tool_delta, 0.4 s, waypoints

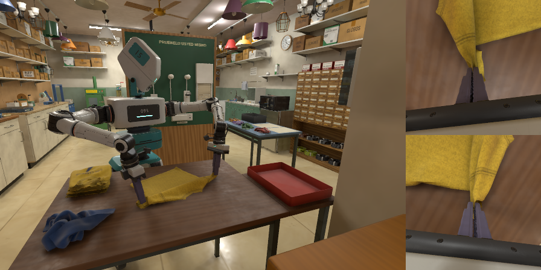R -258 473 764, 17 98 7, 64 -5 -77, 4. L 72 471 1040, -10 98 -16, -64 6 76, 2. Base. Camera 1306, 0 24 97, 100 0 0

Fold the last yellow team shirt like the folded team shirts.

R500515501500500499501 L498489501500500499501 B500500500
